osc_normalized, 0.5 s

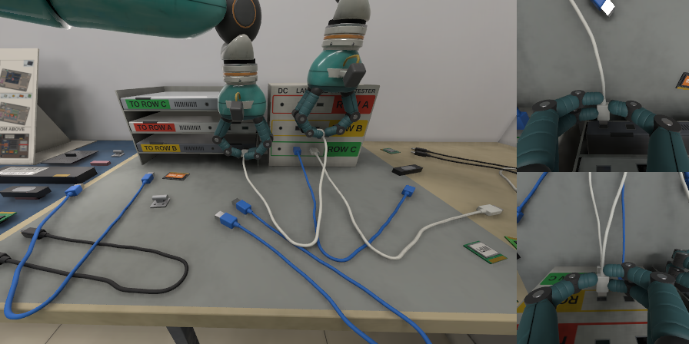R 543 -128 90, 8 2 -100, -5 100 2, 9, tips 0 -15 129, 12 8 130, -12 13 131. L 544 30 43, 7 -1 -100, 7 100 0, 8, tips 0 15 129, 12 -7 130, -12 -13 131. Base. Head 0 29. Camera 194 0 197, 88 0 -48, 0 -100 0

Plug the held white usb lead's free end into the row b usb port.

[0.015, 0.002, 0.000, 0.000, 0.000, 0.000, 1.00, 0.000, 0.000, 0.000, 0.000, 0.000, 0.000, 0.000, 0.000, 0.000, 0.016, 0.000, 0.000, -0.007, 0.000, 0.000, 1.00, 0.000, 0.000, 0.000, 0.000, 0.000, 0.000, 0.000, 0.000, 0.000, 0.000, 0.000, 0.000, 0.000, 0.000]
